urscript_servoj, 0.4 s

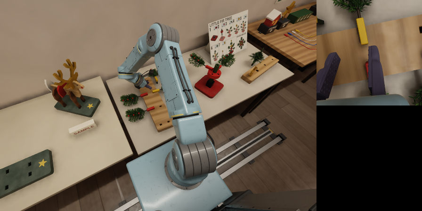R joints 16 63 31 96 -96 86 -56, 566 -76 106, -17 -62 -77, -99 10 14, 44. Torso joints 534. Base. Camera 3 152 809, 49 -25 -83, -46 -89 0
servoj([0.2730, 1.0975, 0.5372, 1.6768, -1.6694, 1.5059, -0.9710])
rq_move(99)
set_torso([0.534])
set_base([0.000, 0.000, 0.0000])

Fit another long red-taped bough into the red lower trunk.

servoj([0.1786, 1.1308, 0.5610, 1.7264, -1.7731, 1.5625, -0.7606])
